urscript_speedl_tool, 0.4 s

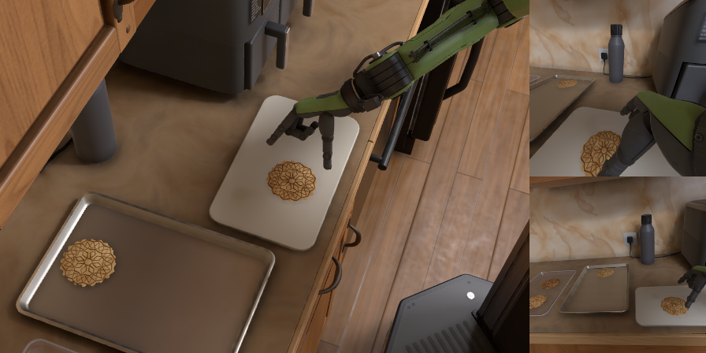R 99 1188 913, -27 84 -47, -91 -6 42, 72, tips 15 -12 123, 15 106 124, 6 44 75, -10 40 66. Camera 2169, 2 81 58, 100 -3 0

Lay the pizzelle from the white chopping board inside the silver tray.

speedl(in_tool([-0.011, -0.008, 0.028, 0.01, -0.06, 0.15]), a=5)
rq_move(65)
set_thumb([0.000, 0.000, 0.000])
set_index([0.000, 0.000, 0.000])
set_middle([0.000, 0.000, 0.000])
set_ring([0.000, 0.000, 0.000])
